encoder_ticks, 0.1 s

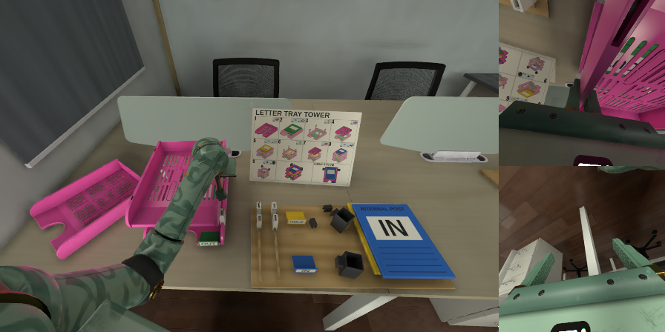R joints -45 -3 19 123 39 -59 -8, 170 -327 725, 41 0 -91, -2 100 -1, 110. L joints 25 8 -7 104 34 -114 64, 544 277 908, 49 18 -85, -35 94 0, 8. Torso joints 363. Base. Head 20 44. Camera 135 28 1404, 68 25 -69, 34 -94 0
1535,2016,2264,3442,2492,1378,1955,110,2329,2139,1965,3231,2434,745,2779,8,363,0,0,2048,2275,2548

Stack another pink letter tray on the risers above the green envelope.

1535,2017,2265,3441,2493,1378,1955,110,2334,2135,1960,3225,2427,741,2781,0,363,0,0,2048,2275,2549
